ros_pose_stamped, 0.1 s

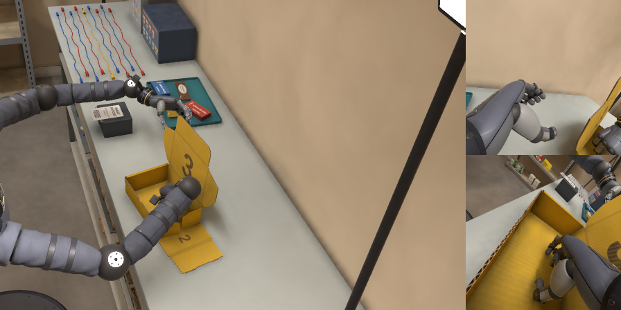R 606 -55 4, 1 2 -100, -10 99 2, 33, tips 14 14 111, 15 82 113, 6 44 74, -10 40 66, -21 39 60. L 713 208 158, 6 -91 -41, -97 5 -25, 62, tips 15 -8 124, 21 -85 125, 4 -85 125, -13 -86 122, -28 -88 109. Base. Camera 215 -1194 1260, 36 68 -64, 92 -39 10
right_pose: {position: {x: 0.6060, y: -0.0546, z: 0.0043}, orientation: {x: -0.049, y: 0.999, z: 0.011, w: 0.006}}
right_gripper: {position: 0.0334}
right_thumb: {thumb_x: 0.0142, thumb_y: 0.0143, thumb_z: 0.1108}
right_index: {index_x: 0.0153, index_y: 0.0816, index_z: 0.1127}
right_middle: {middle_x: 0.0062, middle_y: 0.0439, middle_z: 0.0740}
right_ring: {ring_x: -0.0098, ring_y: 0.0405, ring_z: 0.0665}
right_little: {little_x: -0.0211, little_y: 0.0387, little_z: 0.0599}
left_pose: {position: {x: 0.7135, y: 0.2075, z: 0.1579}, orientation: {x: 0.527, y: -0.652, z: 0.444, w: 0.316}}
left_gripper: {position: 0.0621}
left_thumb: {thumb_x: 0.0153, thumb_y: -0.0082, thumb_z: 0.1242}
left_index: {index_x: 0.0208, index_y: -0.0852, index_z: 0.1251}
left_middle: {middle_x: 0.0036, middle_y: -0.0853, middle_z: 0.1248}
left_ring: {ring_x: -0.0126, ring_y: -0.0859, ring_z: 0.1218}
left_little: {little_x: -0.0276, little_y: -0.0877, little_z: 0.1092}
base: {forward: 0.0000, left: 0.0000, turn_left: 0.000}

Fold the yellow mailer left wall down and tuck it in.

right_pose: {position: {x: 0.6063, y: -0.0563, z: -0.0169}, orientation: {x: -0.049, y: 0.999, z: -0.002, w: -0.001}}
right_gripper: {position: 0.0346}
right_thumb: {thumb_x: 0.0161, thumb_y: 0.0153, thumb_z: 0.1119}
right_index: {index_x: 0.0152, index_y: 0.0865, index_z: 0.1158}
right_middle: {middle_x: 0.0060, middle_y: 0.0435, middle_z: 0.0736}
right_little: {little_x: -0.0209, little_y: 0.0386, little_z: 0.0599}
left_pose: {position: {x: 0.7178, y: 0.2080, z: 0.1547}, orientation: {x: 0.528, y: -0.651, z: 0.444, w: 0.317}}
left_gripper: {position: 0.0614}
left_thumb: {thumb_x: 0.0156, thumb_y: -0.0090, thumb_z: 0.1237}
left_index: {index_x: 0.0207, index_y: -0.0856, index_z: 0.1249}
left_ring: {ring_x: -0.0126, ring_y: -0.0858, ring_z: 0.1218}
left_little: {little_x: -0.0273, little_y: -0.0881, little_z: 0.1093}
